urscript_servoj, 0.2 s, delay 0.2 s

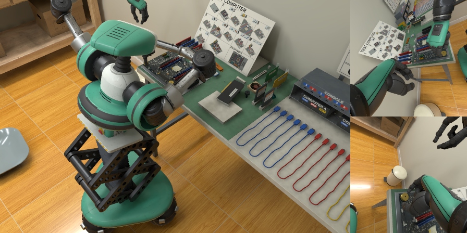R joints 123 5 -90 111 75 -65 58, 357 198 901, 1 -2 -100, 56 83 -1, 19, tips 15 23 124, 15 70 125, 7 44 70, -10 40 63, -22 39 56. L joints 28 126 -7 100 158 -70 -63, 455 364 1025, 1 0 -100, -49 87 -1, 13, tips 15 -33 125, 24 -61 126, 7 -61 126, -10 -41 66, -21 -39 59. Torso joints 129. Base. Camera -416 -951 1964, 44 51 -74, 76 -65 -1
servoj([2.1451, 0.0839, -1.5652, 1.9438, 1.3079, -1.1281, 1.0151]) # right
rq_move(206) # right
set_thumb([0.015, 0.023, 0.124]) # right
set_index([0.015, 0.070, 0.125]) # right
set_middle([0.007, 0.044, 0.070]) # right
set_ring([-0.010, 0.040, 0.063]) # right
set_little([-0.022, 0.039, 0.056]) # right
servoj([0.4903, 2.1944, -0.1236, 1.7398, 2.7548, -1.2294, -1.0941]) # left
rq_move(220) # left
set_thumb([0.015, -0.033, 0.125]) # left
set_index([0.024, -0.061, 0.126]) # left
set_middle([0.007, -0.061, 0.126]) # left
set_ring([-0.010, -0.041, 0.066]) # left
set_little([-0.021, -0.039, 0.059]) # left
set_torso([0.129])
set_base([0.000, 0.000, 0.0000])

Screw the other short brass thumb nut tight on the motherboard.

servoj([1.9190, 0.1124, -1.4383, 1.7214, 1.7671, -1.0764, -0.2012]) # right
rq_move(205) # right
set_thumb([0.015, 0.023, 0.125]) # right
set_index([0.015, 0.071, 0.126]) # right
set_middle([0.006, 0.044, 0.074]) # right
set_ring([-0.010, 0.040, 0.066]) # right
set_little([-0.022, 0.040, 0.058]) # right
servoj([0.4895, 2.1946, -0.1237, 1.7398, 2.7542, -1.2294, -1.0945]) # left
rq_move(219) # left
set_thumb([0.015, -0.032, 0.125]) # left
set_middle([0.007, -0.060, 0.126]) # left
set_little([-0.021, -0.040, 0.059]) # left
set_base([0.000, 0.000, -0.0002])
